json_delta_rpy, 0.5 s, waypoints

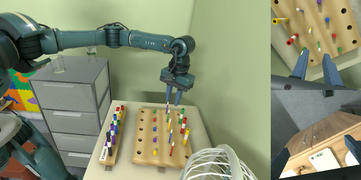R 306 -295 312, 0 0 -100, 0 100 0, 110. L 525 393 129, 0 -1 -100, -92 40 0, 28. Base. Camera 568 -106 483, -31 78 -54, 93 38 2

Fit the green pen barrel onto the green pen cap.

{"right": {"position": {"x": 0.1, "y": -0.1, "z": -0.2}}, "left": {"position": {"x": 45.2, "y": 28.8, "z": -26.6}, "rotation": {"roll": 0.0, "pitch": -0.3, "yaw": -0.4}}, "base": {"forward": 0.3, "left": 0.8, "turn_left": -0.1}}
